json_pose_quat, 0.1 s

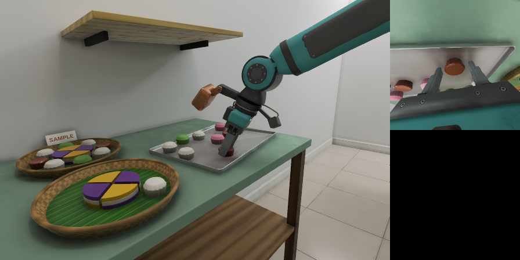R 574 210 24, 37 20 -91, -47 88 0, 63. Camera 144 637 241, 78 -57 -25, -60 -80 -4
{"arm": {"position": [0.574, 0.210, 0.024], "rotation": [0.207, -0.239, 0.947, 0.052], "gripper": 0.063}}

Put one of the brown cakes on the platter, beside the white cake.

{"arm": {"position": [0.575, 0.210, 0.024], "rotation": [0.210, -0.239, 0.947, 0.050], "gripper": 0.042}}
